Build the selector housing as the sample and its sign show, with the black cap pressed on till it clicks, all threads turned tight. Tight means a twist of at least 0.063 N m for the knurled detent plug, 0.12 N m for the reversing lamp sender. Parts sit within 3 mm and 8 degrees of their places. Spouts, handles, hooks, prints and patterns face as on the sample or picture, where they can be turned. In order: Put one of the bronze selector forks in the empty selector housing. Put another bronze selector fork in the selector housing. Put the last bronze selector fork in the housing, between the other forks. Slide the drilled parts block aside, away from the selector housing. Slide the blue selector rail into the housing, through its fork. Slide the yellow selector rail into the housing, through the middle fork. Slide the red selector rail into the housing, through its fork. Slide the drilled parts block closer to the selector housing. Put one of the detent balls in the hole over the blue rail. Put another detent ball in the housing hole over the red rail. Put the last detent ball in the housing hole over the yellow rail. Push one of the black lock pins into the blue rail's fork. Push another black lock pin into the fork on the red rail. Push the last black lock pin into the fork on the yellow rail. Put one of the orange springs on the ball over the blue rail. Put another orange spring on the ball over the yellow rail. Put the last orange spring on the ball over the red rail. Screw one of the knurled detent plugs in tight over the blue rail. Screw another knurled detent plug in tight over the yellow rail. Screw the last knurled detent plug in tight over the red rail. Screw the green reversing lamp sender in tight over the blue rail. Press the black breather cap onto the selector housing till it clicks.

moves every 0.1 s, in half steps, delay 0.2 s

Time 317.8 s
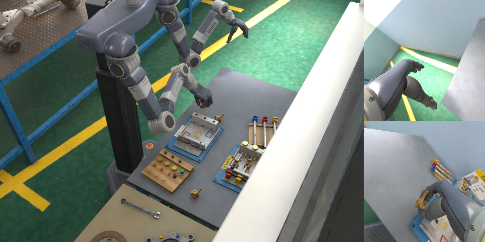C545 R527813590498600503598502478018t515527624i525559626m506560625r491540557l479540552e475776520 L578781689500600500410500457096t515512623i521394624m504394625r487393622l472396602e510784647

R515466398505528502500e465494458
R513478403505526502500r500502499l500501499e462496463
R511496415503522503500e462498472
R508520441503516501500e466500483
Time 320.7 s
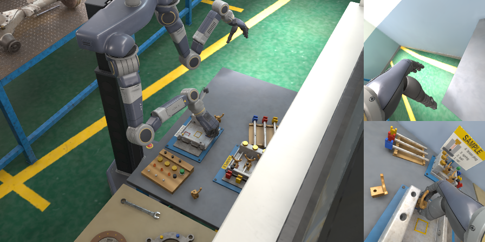C545 R534827556499600506582504443018t515528624i525559626m506560625r490543556l478542551e457779511 L577781689500600500410500457096t515512623i521394624m504394625r487393622l472396602e510784647

hold
hold
hold
hold
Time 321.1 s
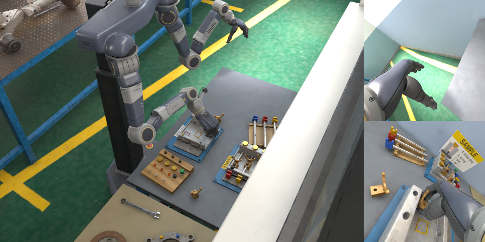C545 R534827556501600503582501443018t515528624i525559626m506560625r490543556l478542551e457779512 L577781689500600500410500457096t515512623i521394624m504394625r487393622l472396602e510784647

R498500501
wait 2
Rt503518495i498491497m500493497
Rt501506499i499497499m500498499
Rt500499500i500501500m500501500
R497498499t500498500i500502500m500502500
R495488498t500497500i500503500m500503500
R493478494t500496500i500504500m500504500
R495468491t500492500i500512500m500510500r500498504l500498503
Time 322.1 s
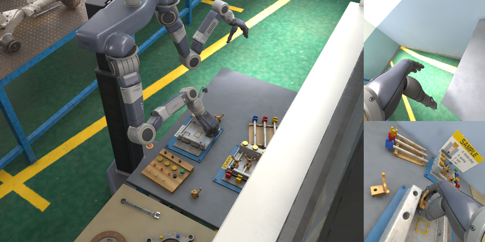C545 R533827556500600503582501443022t515525625i525562626m507563625r490543556l478542551e457779512 L578781689500600500410500457096t515512623i521394624m504394625r487393622l472396602e510784647

R494462489t500500499i499506500m500504500r500499504l501497505e506492487
R493456492t500494500i499511499m500510500r500498507l500499503
R494454496500498500500t500487500i499515499m500515500l501499505
R502454512500486500500i500515500m500515500r500500503
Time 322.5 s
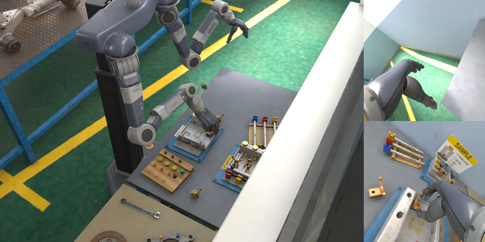C545 R533820555501600503582501443035t515521624i524571626m507570625r490541560l478540554e458778510 L577781689500600500410500457096t515512623i521394624m504394625r487393622l472396602e510784647

R511456530500474500500i500509500r500500502l501499504
R524468553498458501500r500500502l500500502
R531484570497444499500e557474491
R534500579497436499500r500500501e558470489
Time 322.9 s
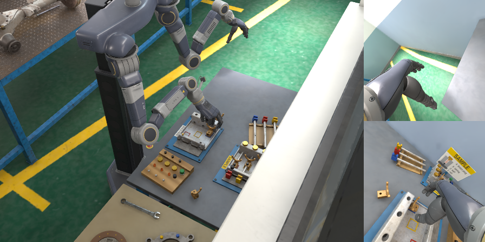C545 R534810559500600503589501455063t515508625i524586626m507586625r490540564l479539559e461776509 L577781689500600500410500457096t515512623i521394624m504394625r487393622l472396602e511784647

R535510581499434498500e556470496
R531518576499438498500e551472500
R527522565501446497500e544476503
R518522542501466497500
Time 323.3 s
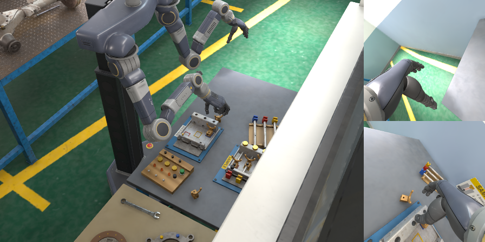C545 R542811576499600500600501502064t515507624i524586625m507586625r490540566l479539560e474771508 L578781689500600500410500457096t515512623i521394624m504394625r487393622l472396602e510784647

R507520519502484499500
R500514506502494499500
R500506500
R499502498
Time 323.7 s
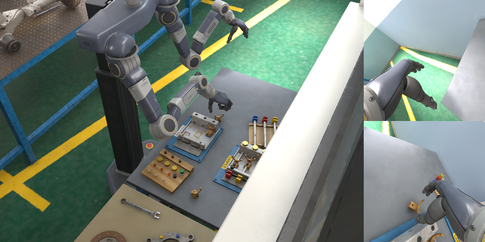C545 R546815584500600500597500524064t515507624i524586625m507586625r490540566l479539560e481767509 L578781689500600500410500457096t515512623i521394624m504394625r487393622l472396602e511784647

R497500499500500500500
hold
hold
R499512498
R499526496500498500500
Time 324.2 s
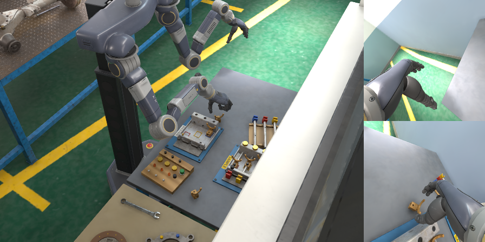C545 R546816584500600501597500524065t515507624i524586625m507586625r490540566l479539560e481768509 L578781689500600500410500457096t515512623i521394624m504394625r487393622l472396602e511784647

R497538497
R496546500t500504500i500496500m500496500
R497542499t500512500i500488500m500488500e491508505
R497534499i500488500m500488500e495504504
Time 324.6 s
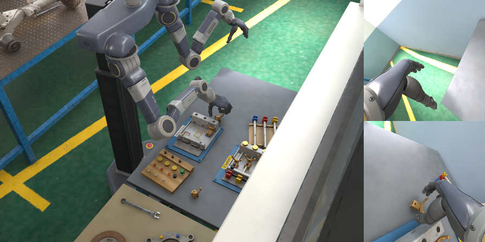C545 R546822584499600500597500525064t515507624i524586625m507586625r490540566l479539560e479769509 L578781689500600500410500457096t515512623i521394624m504394625r487393622l472396602e511784647

R497528499t500501500i500498500m500499500e495506504
R497522499t500505499i500498499m500498499l500500499e495506504
R497512499t500501500i500496500m500496500l501500500
Rt500504500
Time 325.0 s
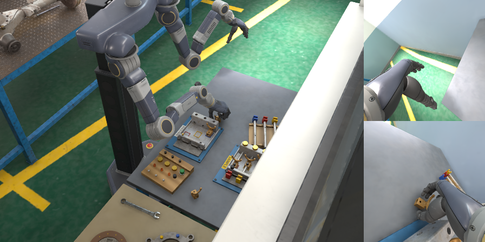C545 R546830584500600500597500525046t515516625i524577626m507577625r490540566l479539560e477771511 L577781689500600500410500457096t515512623i521394624m504394625r487393622l472396602e510784647

Rt500504500i500496500m500495500
Rt500504500i500495500m500495500
Rt500504500i500495500m500495500
Rt500504500i500495500m500495500
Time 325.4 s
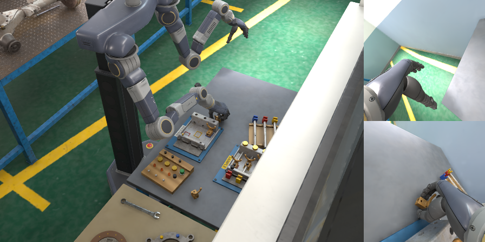C545 R546831584500600500597500525035t515521624i524571625m507571625r490540566l479539560e477771511 L578781689500600500410500457096t515512623i521394624m504394625r487393622l472396602e511784647

Rt500504500i500495500m500495500
Rt500504500i500495500m500495500
Rt500504500i500495500m500495500
Rt500505500i500495500m500495500
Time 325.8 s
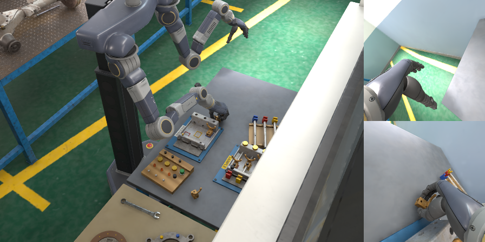C545 R546831584500600500597500525023t515526624i524564625m507563625r490540566l479539560e477771511 L578781689500600500410500457096t515512623i521394624m504394625r487393622l472396602e511784647

Rt500502500i500499500m500499500
Rt501510498i499496499m499496498r500500499l500500499
Rt502518494i498493497m499492496r500500497l500500497
R497498499t502522492i498490496m499490495
